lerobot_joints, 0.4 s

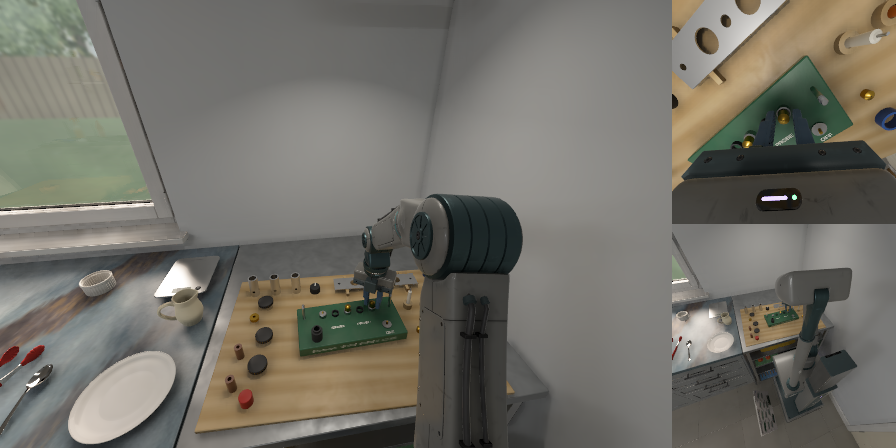R joints 16 24 13 105 -6 51 -148, 542 -50 971, 1 0 -100, -54 -84 0, 25. Torso joints 500. Base. Camera 14 137 1539, 87 -13 -48, -14 -99 0
{"j1.pos": 15.9, "j2.pos": 24.0, "j3.pos": 12.6, "j4.pos": 105.1, "j5.pos": -6.5, "j6.pos": 51.3, "j7.pos": -147.6, "grip.pos": 22, "t1.pos": 499.9, "forward.pos": 0.0, "left.pos": 0.0, "turn_left.pos": 0.0}

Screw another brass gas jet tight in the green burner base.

{"j1.pos": 20.4, "j2.pos": 24.5, "j3.pos": 18.2, "j4.pos": 105.1, "j5.pos": -9.4, "j6.pos": 51.6, "j7.pos": -170.0, "grip.pos": 22, "t1.pos": 499.9, "forward.pos": 0.0, "left.pos": 0.0, "turn_left.pos": 0.0}
